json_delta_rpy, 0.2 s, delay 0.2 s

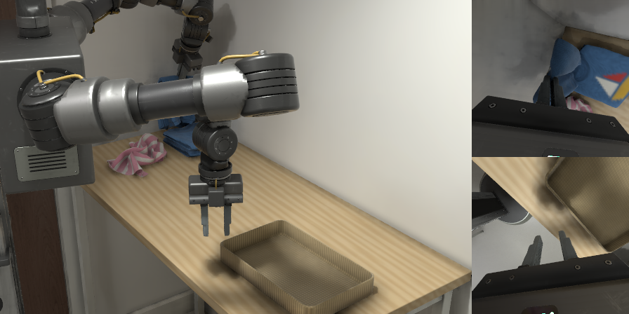R 373 -206 142, 0 0 -100, 97 -22 0, 34. L 492 687 207, -15 44 -89, 30 -83 -46, 4. Base. Camera 59 -1417 867, 26 88 -41, 96 -28 0

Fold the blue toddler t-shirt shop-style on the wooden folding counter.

{"left": {"position": {"x": -0.2, "y": -0.7, "z": -0.6}, "grip": 0.00}}
